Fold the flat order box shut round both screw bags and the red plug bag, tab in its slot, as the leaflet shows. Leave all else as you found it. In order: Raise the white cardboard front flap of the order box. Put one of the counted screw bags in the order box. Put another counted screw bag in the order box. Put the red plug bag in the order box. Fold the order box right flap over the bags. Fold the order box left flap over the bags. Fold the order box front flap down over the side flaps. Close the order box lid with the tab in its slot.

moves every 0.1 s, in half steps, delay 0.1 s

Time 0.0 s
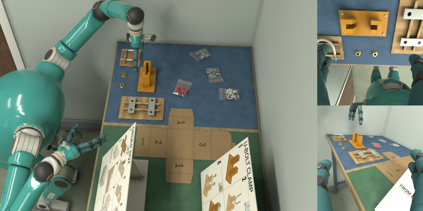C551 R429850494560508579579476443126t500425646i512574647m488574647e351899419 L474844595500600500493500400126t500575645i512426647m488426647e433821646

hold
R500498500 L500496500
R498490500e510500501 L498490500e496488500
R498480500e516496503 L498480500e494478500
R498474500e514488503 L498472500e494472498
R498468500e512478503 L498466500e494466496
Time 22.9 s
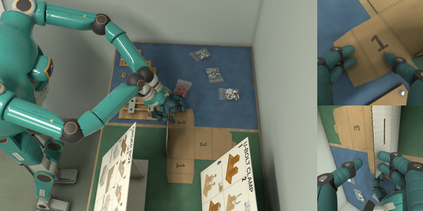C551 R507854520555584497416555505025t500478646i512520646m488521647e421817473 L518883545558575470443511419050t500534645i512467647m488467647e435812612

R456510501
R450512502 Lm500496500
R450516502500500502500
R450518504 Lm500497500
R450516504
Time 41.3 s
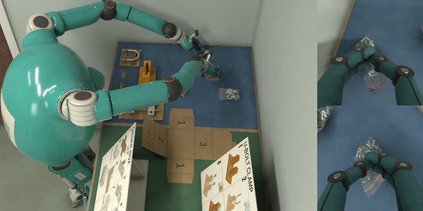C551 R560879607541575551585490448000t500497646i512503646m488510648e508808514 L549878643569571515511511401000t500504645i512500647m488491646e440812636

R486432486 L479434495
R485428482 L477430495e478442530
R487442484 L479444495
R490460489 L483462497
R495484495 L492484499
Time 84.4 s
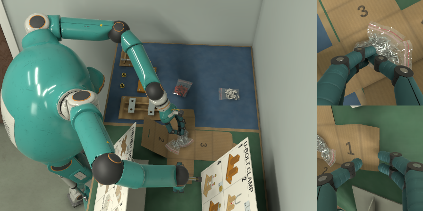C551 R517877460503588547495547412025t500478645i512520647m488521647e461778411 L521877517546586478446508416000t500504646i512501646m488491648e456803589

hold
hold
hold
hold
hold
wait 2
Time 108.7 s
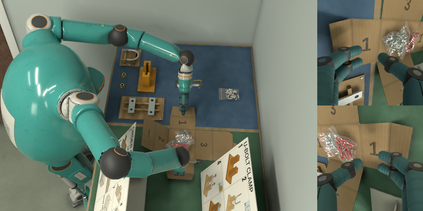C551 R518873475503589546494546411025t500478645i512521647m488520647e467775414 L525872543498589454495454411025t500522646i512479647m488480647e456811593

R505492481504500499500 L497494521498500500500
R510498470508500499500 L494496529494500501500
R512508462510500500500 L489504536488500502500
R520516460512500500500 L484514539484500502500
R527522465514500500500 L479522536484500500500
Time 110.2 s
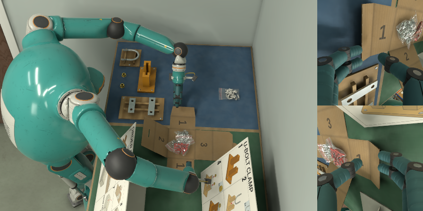C551 R525877462504581559495559419025t500478645i512521647m488520647e470778415 L518876555497581442495442419025t500522646i512479647m488480647e450818612

R473502498 L519502503502500500500
R472504500 L521502503
R472504504498500500500 L520502497502500500500
R479504507 L515504492
R487504510 L510504488
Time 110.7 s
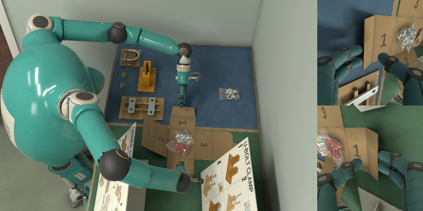C551 R518878463504582557495557418025t500478645i512521647m488520647e466777413 L524877556497582442495442418025t500522646i512479647m488480647e453817603

R492502513 L506502489
R498498514 L502498488
R500494512502500500500 L500494488
R500490514 L500492486
R501488518498498500500 L500492484502500500500
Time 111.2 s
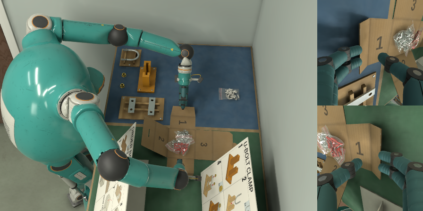C551 R517877466504582557495557418026t500478645i512522647m488521647e465776413 L525876553497582443495443418026t500522646i512479647m488479647e454816598

R501488522494498501500i500498499m500499500 L499490480506500499500i500501500
R501492522492500501500 L499492478508500499500m500501500
R501496518492500501500i500498500 L499496480508500499500
R502498512494500501500m500500501 L500500486
R501500508 L501502492502500500500
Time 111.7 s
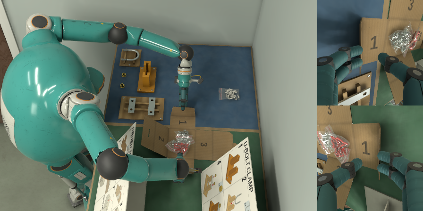C551 R517874469503586552495552415024t500478645i512520646m488519646e465775413 L524873549498586448495448415025t500522646i512480646m488480646e454813598

Rm500501501
Li500499501
Ri500501500m500502501 L499504496m500499501
hold
Ri500501501m500503502
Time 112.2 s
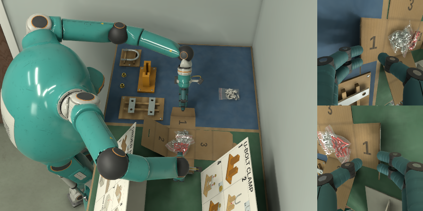C551 R517874470503586551495551414024t500478645i512519646m488519646e465775414 L524873549498586449495449414024t500522646i512480646m488480646e455813598

R501502504498500500500i500501501 L499504494502500502500i500498501
R499502508494500501500i500501501 L500502490506500501500
R500502516488500502500m500503501 L499502482512502500500m500498501
R500500524480500503500 L498502476520502499500
R500502528476500502500i500501500 L498504472524500498500i500498501
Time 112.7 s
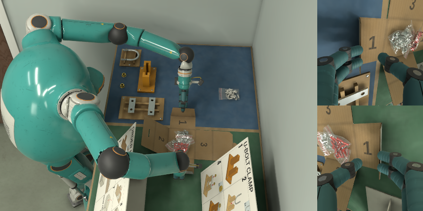C551 R517873472503590544495544411025t500478645i512520647m488520647e466774414 L524873547497590456495455411025t500522646i512480647m488480647e455811596

R501504530476500502500m500503501 L497506470524500498500
R502504526480500501500 L498506474522500499500i500497501
R503502518484500500500 L499508480516500500500
R502500510490500502500 L498502488510500498500
R501500504m500498499 L499502496504500499500
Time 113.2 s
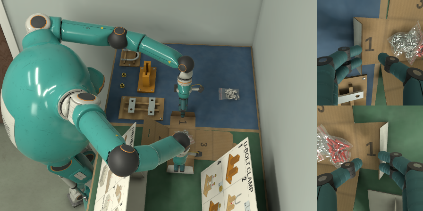C551 R517874477502596526495526404027t500478645i512521647m488523648e472776417 L524874541499596473494473404026t500522646i512478647m488479647e456807585

L500500500i500501500
Li500502499m500500499
hold
Rm500498499 Lm500501499
Lm500501500
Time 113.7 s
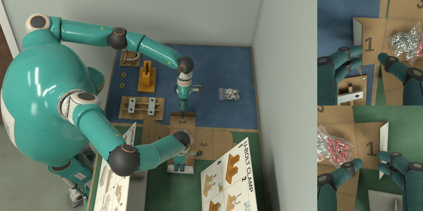C551 R517874478501597526494526404026t500478645i512521647m488521647e473776417 L524873541499597474494474404026t500522646i512479647m488478647e456807584

hold
Ri500499500
R501498494506500499500m500499500 L499498506494500501500
R500492488512500498500 L500494512488500502500
R503490477518500499500 L497490523482500501500
R507492467522500499500m500500501 L495490531476500502500
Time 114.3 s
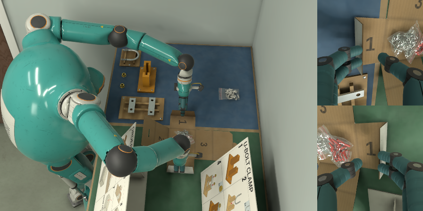C551 R517873476502595532495532405025t500478645i512521647m488520646e471775416 L524872542498595469494469405026t500522646i512479647m488479647e456807587

R512500458524500498500 L492498542474500502500
R517508455526500498500 L487508545474500502500
R524518458524500498500 L482518541476500502500
R527522465520500499500m500500499 L481522533478500501500
R523520476516500498500 L484520525482500501500
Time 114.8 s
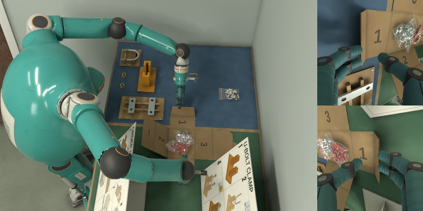C551 R522874466503585552494553415025t500478645i512520647m488520647e467775414 L520874553497585448495448415025t500522646i512480646m488479647e453813607

R516514485512500498500 L486514516488500502500
R509508493 L491508507
L496504503
L500502500500500500500
hold
Rt500496500i500505500m500505500 Lt500504500i500496500m500496500
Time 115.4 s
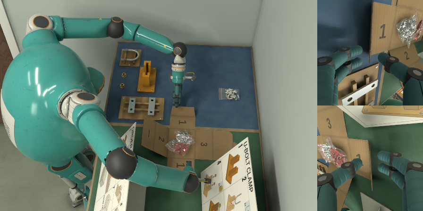C551 R525877463504581558495559419025t500478645i512520647m488520646e471777416 L518876556497581441495441419025t500522646i512480646m488479647e450818614

R501500506t500487500i500513500m500513500 L499502496t500507500i500492500m500493500
R500498512t500480500i500521500m500521500 L499504494498500500500i500493500
R501498520t500475500i500525500m500525500 L498506490
R502498524t500478500i500523500m500523500 L500506488498500500500
R502498528 L500506486498500500500
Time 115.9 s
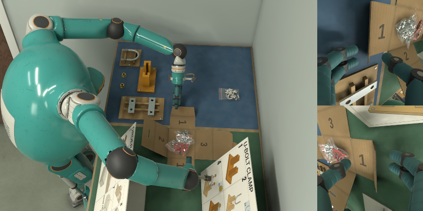C551 R525877465504581558495558419064t500459646i512540647m488540647e471777416 L518877554497580441495441420039t500528646i512473647m488473647e450819613

R502498528t500493500 L500508486498500500500
R502498528 L500508486498500500500
R502498528 L500506486498500500500
R503498530 L499504480498500500500
R503498530 L498500474
